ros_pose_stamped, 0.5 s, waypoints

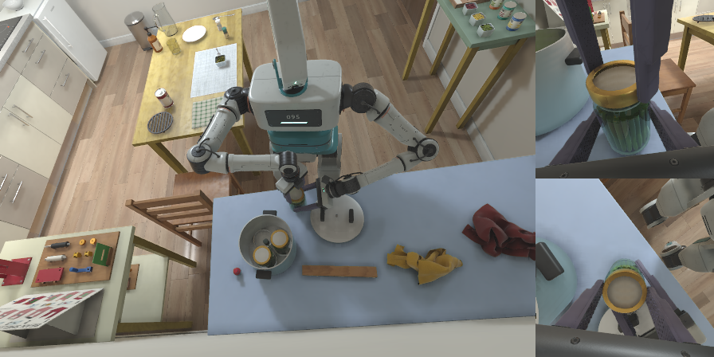R 332 0 131, 0 0 -100, -81 59 0, 72. L 333 -3 53, 12 -87 -48, -99 -14 0, 77. Base. Camera 784 147 1161, -44 -23 -87, -15 97 -19
right_pose: {position: {x: 0.3322, y: 0.0005, z: 0.1311}, orientation: {x: -0.454, y: 0.891, z: -0.001, w: 0.001}}
right_gripper: {position: 0.0715}
left_pose: {position: {x: 0.3331, y: -0.0030, z: 0.0533}, orientation: {x: 0.652, y: -0.564, z: 0.382, w: 0.334}}
left_gripper: {position: 0.0774}
base: {forward: 0.0000, left: 0.0000, turn_left: 0.000}

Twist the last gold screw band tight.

right_pose: {position: {x: 0.3320, y: 0.0007, z: 0.1307}, orientation: {x: 0.002, y: 1.000, z: -0.001, w: 0.001}}
right_gripper: {position: 0.0615}
left_pose: {position: {x: 0.3330, y: -0.0030, z: 0.0532}, orientation: {x: 0.653, y: -0.563, z: 0.382, w: 0.333}}
left_gripper: {position: 0.0674}
